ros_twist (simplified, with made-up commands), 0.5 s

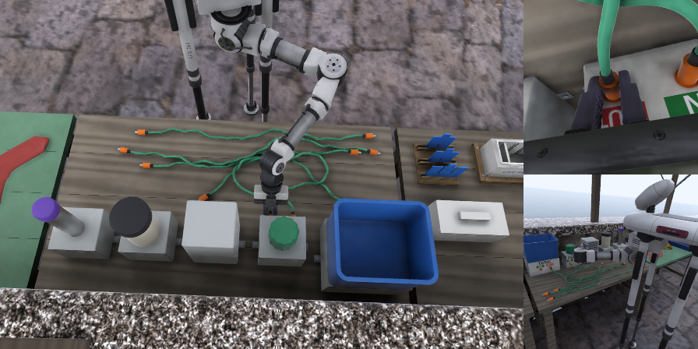R 817 -17 854, 49 -14 -86, 29 96 1, 18. Base. Camera 1188 -167 2139, -38 12 -92, 26 97 2

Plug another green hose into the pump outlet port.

twist: {linear: {x: -0.001, y: 0.001, z: 0.000}, angular: {x: 0.00, y: 0.00, z: 0.00}}
gripper: {position: 0.031}
cmd_vel: {linear: {x: -0.001, y: 0.000}, angular: {z: 0.001}}
